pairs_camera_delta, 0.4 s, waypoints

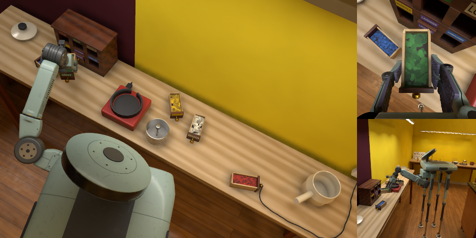R -488 -229 1507, -13 4 99, 99 1 13, 53. Base. Camera 1377, 12 -50 -86

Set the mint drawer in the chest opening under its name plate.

position x=-15 y=-43 z=+2 rotation rx=-3.0 ry=+13.6 rz=+24.0 grip=-9 | base forward=+0 left=+0 turn_left=+0.0
